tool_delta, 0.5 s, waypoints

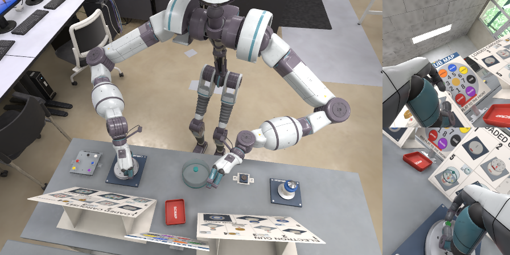R -323 1071 509, 0 100 -5, 13 -5 -99, 3, tips 24 41 132, 28 73 135, 9 55 79. L 64 930 364, -44 64 -63, 37 77 52, 14, tips 24 -34 133, 26 -83 136, 9 -54 93. Camera 1104, -2 81 59, 100 2 0

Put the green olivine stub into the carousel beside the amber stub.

R500500505500500499497t500505499i500495498m500500500 L500500500500500500501t500501500i500500500m500500500
